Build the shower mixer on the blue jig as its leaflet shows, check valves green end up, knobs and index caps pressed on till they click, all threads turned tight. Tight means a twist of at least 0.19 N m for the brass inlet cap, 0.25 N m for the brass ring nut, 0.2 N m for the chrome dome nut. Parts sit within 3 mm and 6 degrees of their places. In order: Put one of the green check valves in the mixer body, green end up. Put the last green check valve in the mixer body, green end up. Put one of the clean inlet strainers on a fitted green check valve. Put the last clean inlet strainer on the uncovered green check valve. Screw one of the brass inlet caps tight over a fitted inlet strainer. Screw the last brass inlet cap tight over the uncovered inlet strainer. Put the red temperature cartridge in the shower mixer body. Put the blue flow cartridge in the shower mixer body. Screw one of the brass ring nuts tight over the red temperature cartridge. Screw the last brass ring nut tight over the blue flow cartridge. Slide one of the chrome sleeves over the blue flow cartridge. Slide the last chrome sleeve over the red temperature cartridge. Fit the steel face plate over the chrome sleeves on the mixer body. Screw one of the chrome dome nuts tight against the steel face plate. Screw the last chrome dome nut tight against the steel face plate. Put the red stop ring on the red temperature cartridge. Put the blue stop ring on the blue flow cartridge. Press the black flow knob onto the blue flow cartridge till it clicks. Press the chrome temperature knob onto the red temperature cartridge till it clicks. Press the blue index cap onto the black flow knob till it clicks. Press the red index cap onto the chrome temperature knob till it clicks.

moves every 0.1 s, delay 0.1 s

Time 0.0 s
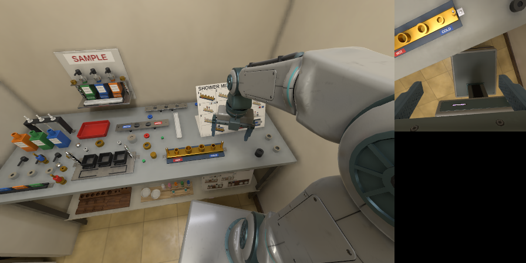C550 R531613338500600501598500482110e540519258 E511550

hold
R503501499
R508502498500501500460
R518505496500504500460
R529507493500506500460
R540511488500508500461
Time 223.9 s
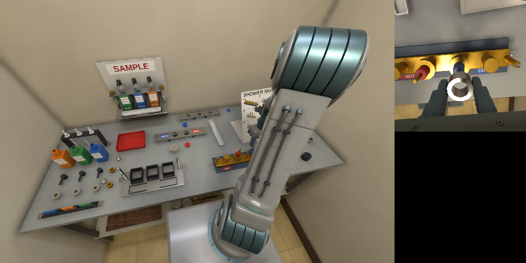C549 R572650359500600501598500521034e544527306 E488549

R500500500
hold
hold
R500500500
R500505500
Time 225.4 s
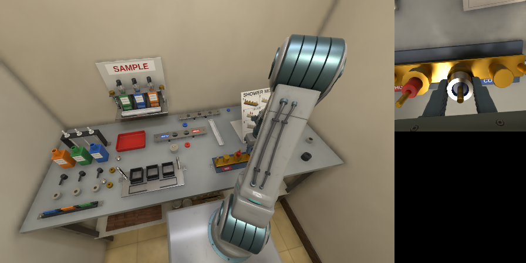C549 R571664359500600501598500521034e548532316 E488549

hold
hold
R499501500500500500512
hold
hold
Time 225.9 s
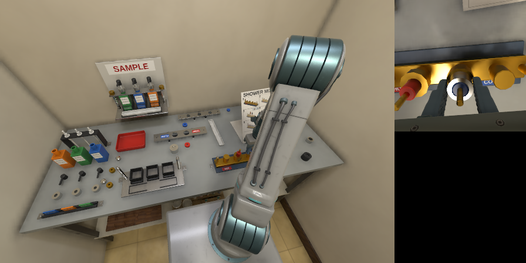C549 R571665360500600501598500521046e549533317 E488549

R500500500
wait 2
R500494500
R500487500
R502477501
R506471502500501500511
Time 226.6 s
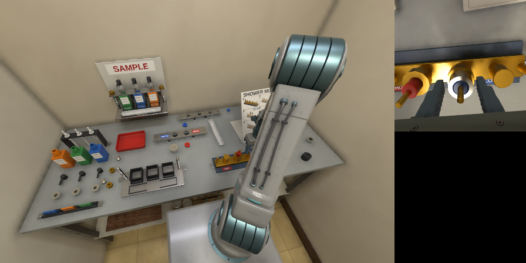C549 R571663360500600501598500521046e548532315 E488549

R515470505
R524474507500502500500
R537482512501503500500
R547488516502504500500
R555496518502504500500
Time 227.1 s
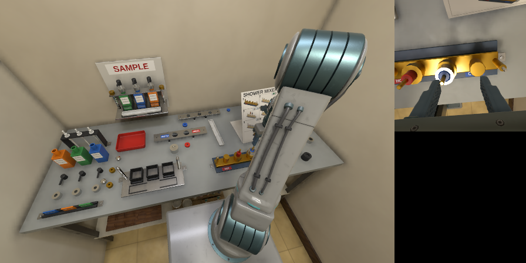C549 R581649363500600502598500518057e548529309 E488549

R559502519502504501500
R560507519503504501500
R560510519503505500500
R559513519503505499500
R559515520503504499500
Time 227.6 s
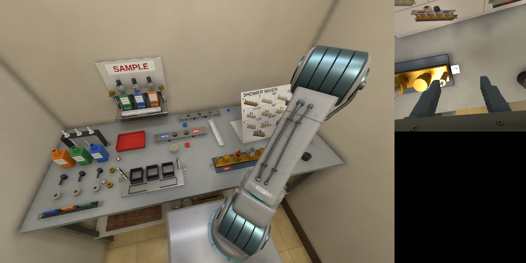C549 R611650372499600506599500510057e564539318 E488549

R559517519503504500500
R558519519503504500500
R557521519503505499500
R556522519503505499500
R556523519503504499500
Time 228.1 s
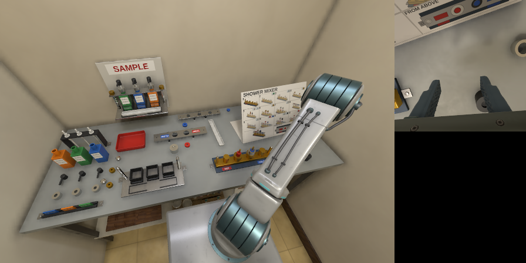C549 R642659382500600510600500502057e583558327 E488549

R554524518503504499500
R547523517502504500500
R538520514502503500500
R525516509
R514511505501501499500
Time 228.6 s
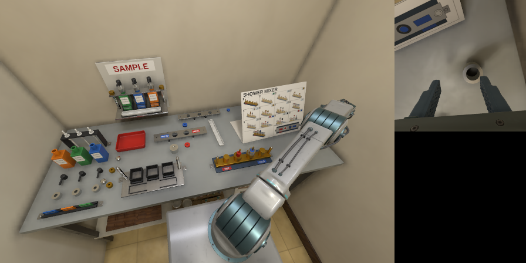C549 R668671390500599513600500496057e600590331 E488549

R506505503
hold
hold
hold
R499507500
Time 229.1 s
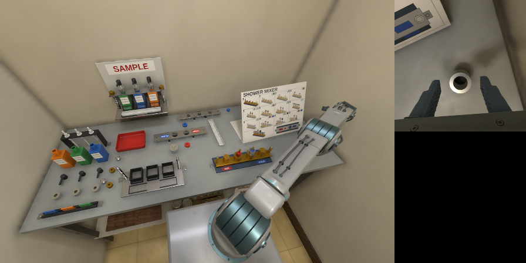C549 R672674392501599514600500495057e602598331 E488549

R499514500
R499518500
R500516500
R500510500
hold
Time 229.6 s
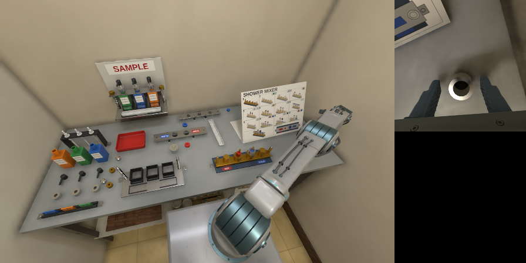C549 R671680392501599514600500495057e603601332 E488549

R500500500
R500499500500500500460
R500500500500500500460
R500500500500500500464
hold
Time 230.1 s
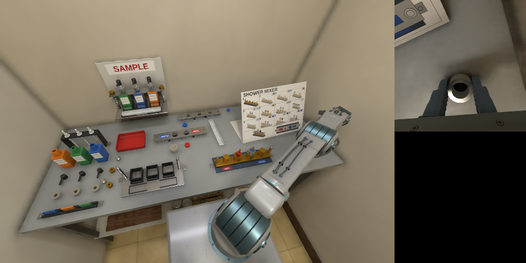C549 R671681392501599514600500495033e603602332 E488549

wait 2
R500494499
R498487499
R489480497
R477477494500499500500
R463473489500497500500
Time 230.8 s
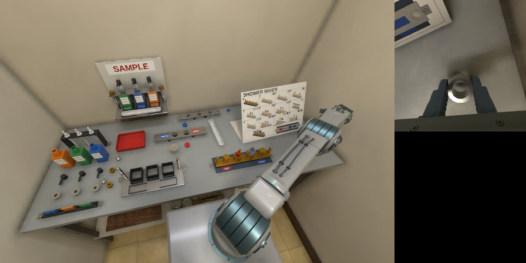C549 R670677391501599514600500495033e601596331 E488549

R451473485500497500500e468429495
R443474483500496500500e463433492
R440476481499496500500
R439479481499496501500
R438480481499496501500
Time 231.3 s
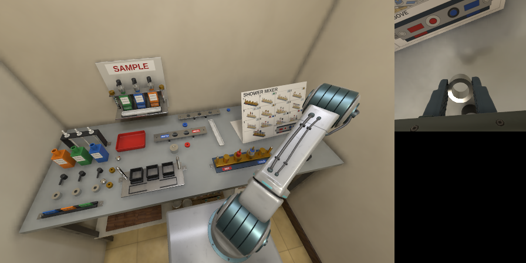C549 R645663384501599515600498501033e585561327 E488549

R437482482499496501500
R437482481499496501500
R437484481500496501500
R437485481500496501500
R437486481499496501500
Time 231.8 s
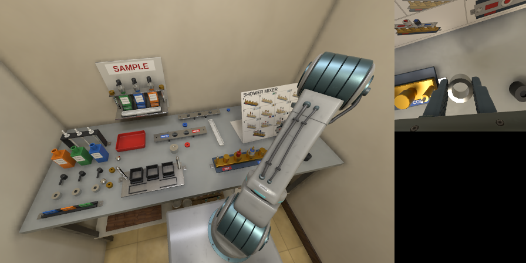C549 R613654374500599515600499508033e566539317 E488549

R437487482499496500500
R436489482499496500500
R436490481500496501500
R437492481500496501500
R440495482499496501500
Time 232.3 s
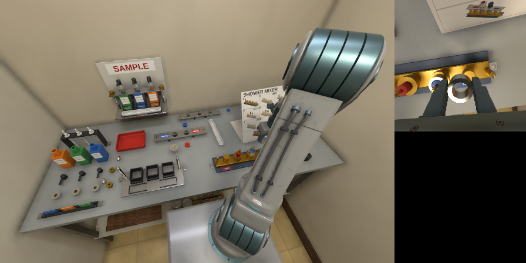C549 R579647364499599515599499515033e548527304 E488549

R447500485499496500500
R458505488500497500500
R474509492500498501500
R487509496
R495506499
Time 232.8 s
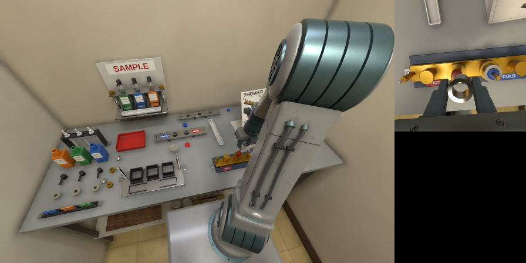C549 R555648357498599514598499520033e539523296 E488549

hold
hold
hold
R500509501
R500518501
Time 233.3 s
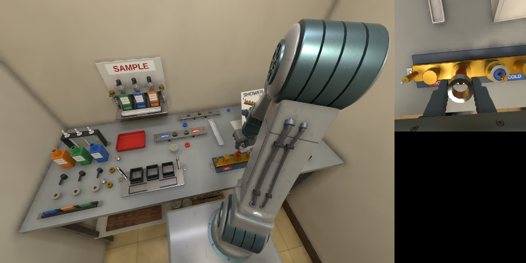C549 R554650357497599514598500521033e539523297 E488549

R500522500
R501519500
R500515500
R500513500
R500512500
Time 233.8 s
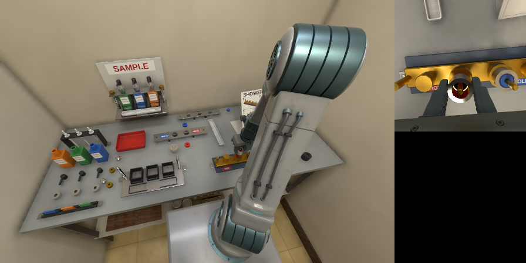C549 R554659357497599514598500521033e542526305 E488549

R500512499
R500510500
R500508500
R500504500
hold
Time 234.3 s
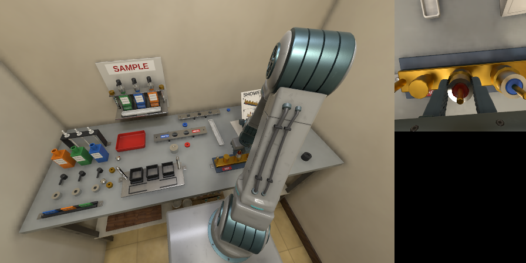C549 R554665357497599514598500521033e544529310 E488549

hold
R500502500500500500513
hold
R500501500
hold
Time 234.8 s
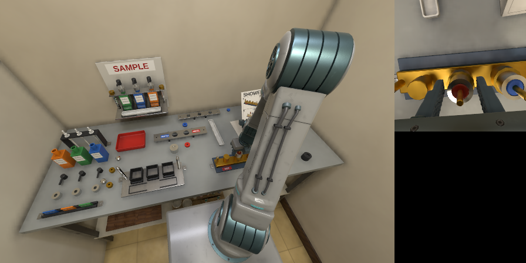C549 R554665357497599514598500521046e544529310 E488549

hold
hold
R500494500
R500487500
R498476501500501500500
R494470503500503500534
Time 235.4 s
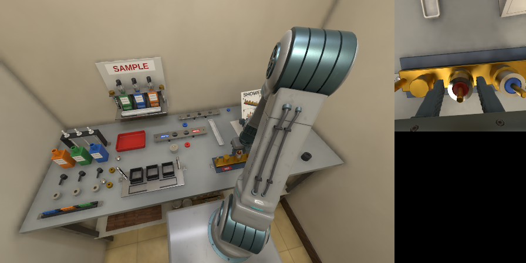C549 R554663357497599514598500521046e543528308 E488549

R487469508499507500500
R479474513499512500500
R469482519498518500500
R461489523498522500500
R456497526497525500500
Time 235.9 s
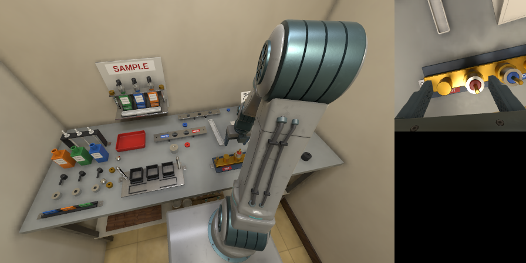C549 R545649362499599513600500503080e534523299 E488549

R455503527497527500500
R454508527498527501500
R454511527498526501500
R454514527498526501500
R454516527499526501500
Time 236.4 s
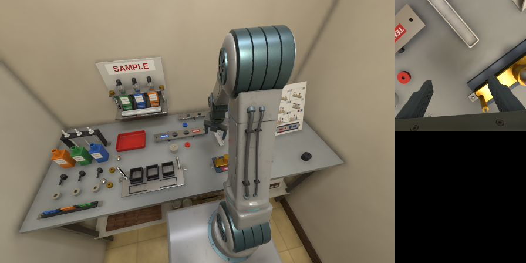C549 R522650376504600508591500458080e521528311 E488549

R455517526499526502500
R455518525499526502500
R455520526499525502500
R455522526499525502500
R457524525499524502500
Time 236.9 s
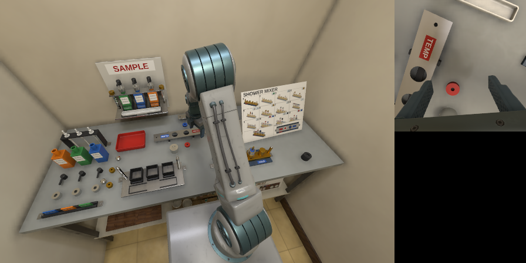C549 R498660390503600503562500422080e504540325 E488549

R459525524500523502500
R463524521500521502500
R470522517500517502500
R481517512500511502500
R490512507501506501500
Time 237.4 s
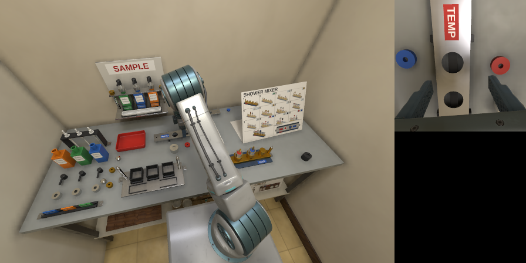C549 R477672401501600500527500404080e490557335 E488549

R496506502
hold
hold
hold
hold
R501507500
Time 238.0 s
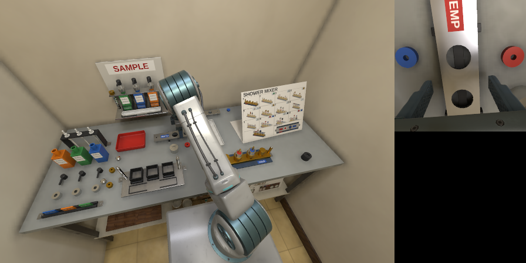C549 R475675403500600501522501402080e488560337 E488549

R501513500
R501516500
R501513500
R501509500
hold
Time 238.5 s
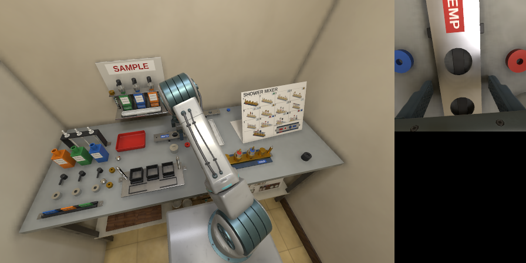C549 R475681403500600501522501403080e488563339 E488549

hold
R500499500500501500460
R500499500500501500460
R500500500500500500460
R500500500500500500490
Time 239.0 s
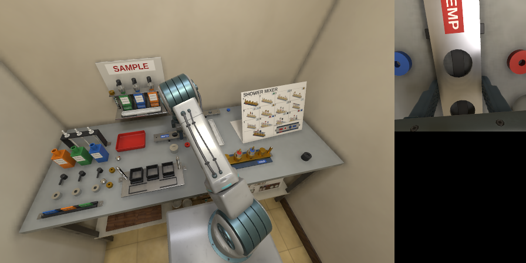C549 R475682403500600501521501402058e488564339 E488549

R500500500500500500490
R500500500500500500490
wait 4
R500493500
R501486500500499500500
R505475498500495500500
R511467494500489500500
R521465489500479501500
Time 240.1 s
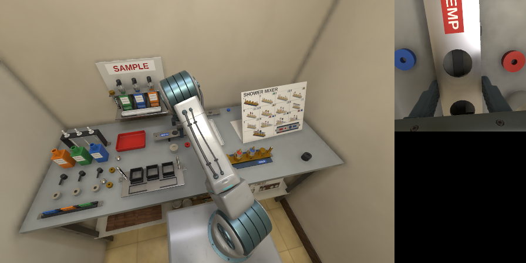C549 R476675402500600501527501404058e489560337 E488549

R529468485500471500500
R535473482500466500500
R536477481499464500500
R537480481499463500500
R538482481500462500500
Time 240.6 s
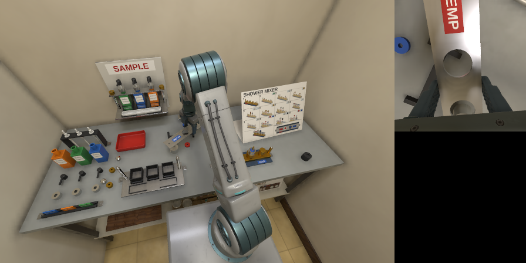C549 R492661394500600501575501434058e504545330 E488549

R538484480500462500500
R538485480500462500500
R538486481499462500500
R538488481499462499500
R538489480500462499500
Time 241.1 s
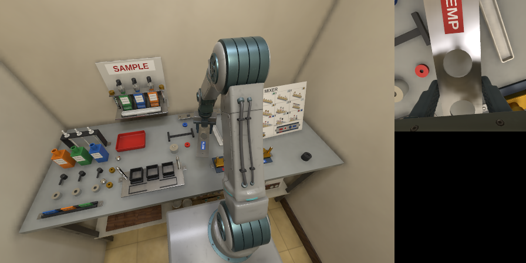C549 R512654384500600500600500499058e521535322 E488549

R538490480500462500500
R538490480500462500500
R539492481500462500500
R538493480500462500500
R539494480499462500500
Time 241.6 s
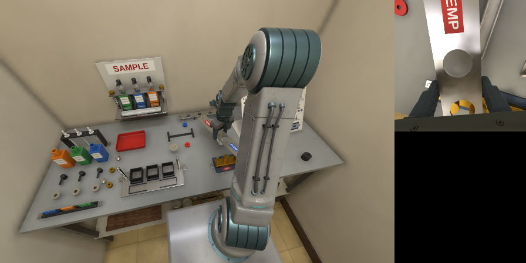C549 R532650373500600501577499564058e534529313 E488549

R539495480500461499500
R538497480500461499500
R538498480500461500500
R537501481499462500500
R534505483500467500500
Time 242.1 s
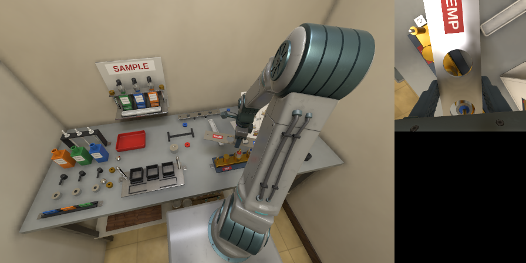C549 R552649363500600501515499599058e544526304 E488549

R527508486500473500500
R517509490500483500500
R509509495500491499500
R503505498
R500500500500499500500
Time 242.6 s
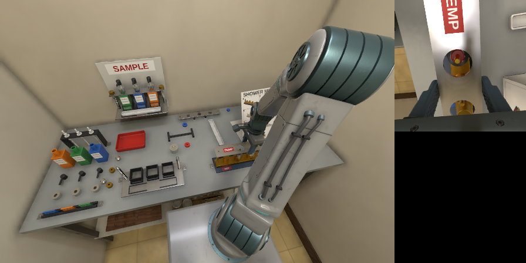C549 R563654358500600500479500598058e550527303 E488549

R500498500
hold
R500500500
R500507499
R500515499
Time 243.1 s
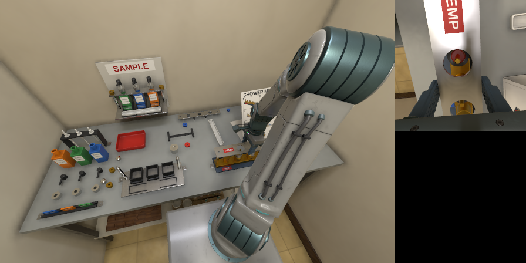C549 R563655358500600500479500598058e551527304 E488549

R500517499
R499514500
R500512500
R500511500
R500510500
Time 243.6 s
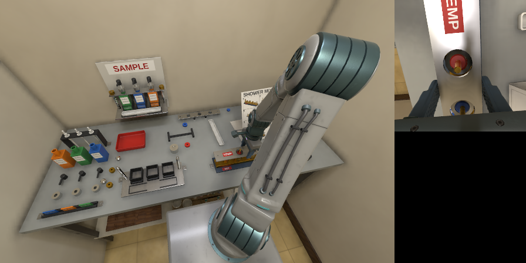C549 R563663358500600500479500598058e554531310 E488549

R500507500
R500503500
hold
hold
R500501499500500500511
hold
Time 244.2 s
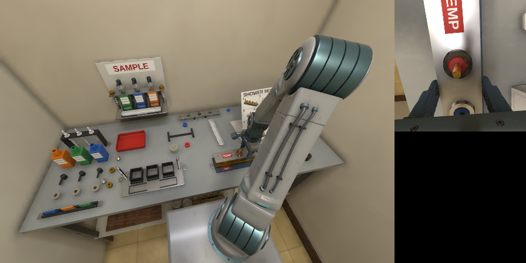C549 R563666358500600500479500598058e555532313 E488549

hold
hold
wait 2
R500494500
R499487500500501500500
R494482499500503500500
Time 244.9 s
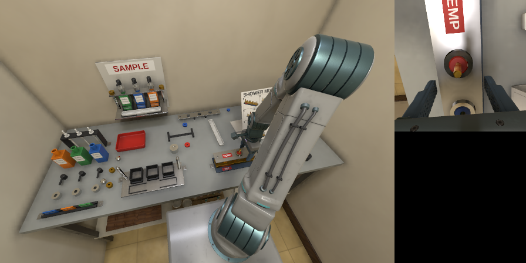C549 R563665357500600500479500598069e555532312 E488549

R486482498500507500478
R472482496500513500500
R461482493500519500500
R451483492500523500500
R447485491500526500500
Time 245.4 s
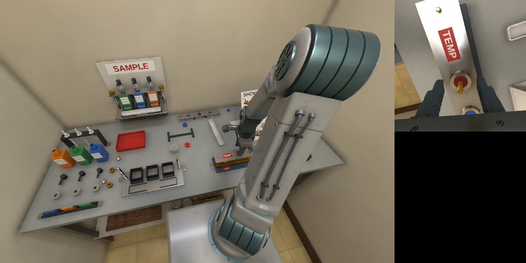C549 R550655355500600501502499600047e546526304 E488549

R445487490500527500500
R444489490500527500500
R444491490500527501500
R444492491499527501500
R444492490499528501500
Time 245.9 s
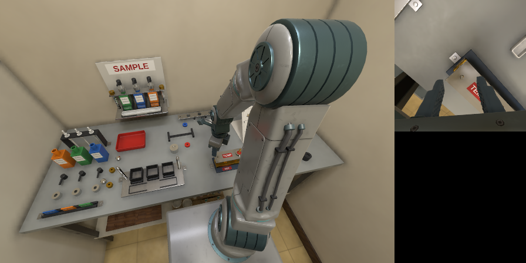C549 R521649350500600501548499588047e532522296 E488549

R444493491500528500500
R444494490500528500500
R444495490500528501500
R444495491500528501500
R444496490500528501500
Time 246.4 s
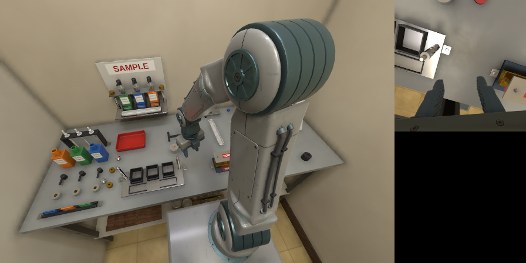C549 R491646345500600501584499554047e523522294 E488549

R443498490500528501500
R443498490500527501500
R444499491500527500500
R444500491500528500500
R443502490500528501500
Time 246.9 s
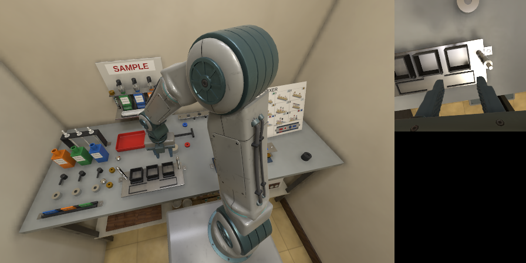C549 R462645340501600501600499507047e512525299 E488549

R443502490500528501500
R444503490500528501500
R444505491500528501500
R444507490500527501500
R444508490500527500500
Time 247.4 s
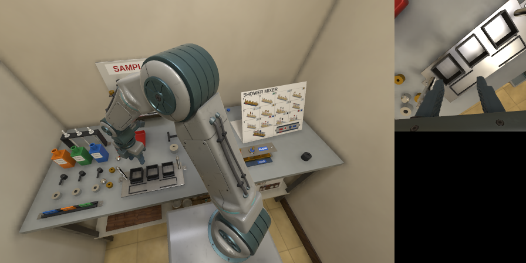C549 R432646335500600500591500458047e494532302 E488549

R445511490500527500500e461523502
R445514491500527501500e461526501
R446518491500527501500e459529498
R447521491501526500500e459533495
R451528491501524500500e460537495
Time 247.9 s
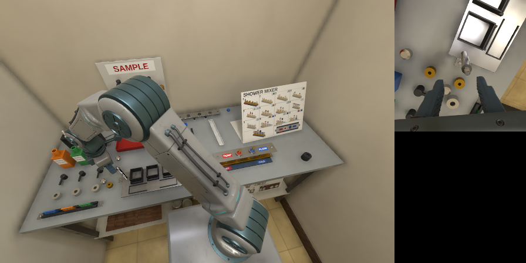C549 R403654330500600500560500420047e473545303 E488549

R456534493500521501500e463539495
R467537495500516501500e469536497
R478537497501511501500
R489530499500506501500
R497520500
